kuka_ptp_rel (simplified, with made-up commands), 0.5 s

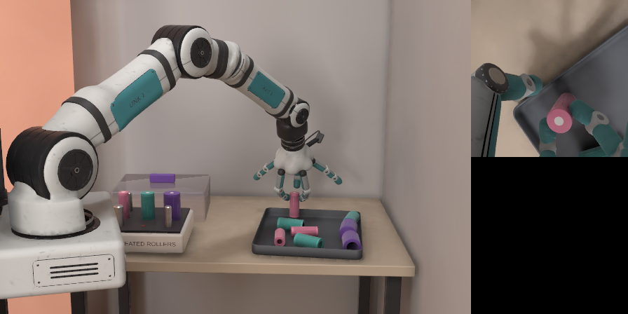R joints -36 55 63 17 40 142, 663 504 80, 19 38 -91, -41 -81 -42, 39, tips 0 -25 145, 109 -36 132, 19 22 146, -19 22 146, -109 -36 133. Torso joints 633. Base. Camera 84 -1135 554, 24 95 -22, 97 -25 0

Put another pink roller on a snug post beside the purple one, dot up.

PTP_REL {A1 -4.91, A2 -16.33, A3 20.52, A4 -0.08, A5 -3.72, A6 1.01}
GRIP(21.9)
SET_thumb({thumb_x 0.0, thumb_y 1.2, thumb_z -0.8})
SET_index({index_x -8.6, index_y 2.8, index_z 6.2})
SET_middle({middle_x -1.1, middle_y -1.1, middle_z -0.3})
SET_ring({ring_x 1.1, ring_y -0.6, ring_z -0.3})
SET_little({little_x 6.9, little_y 2.2, little_z 5.5})
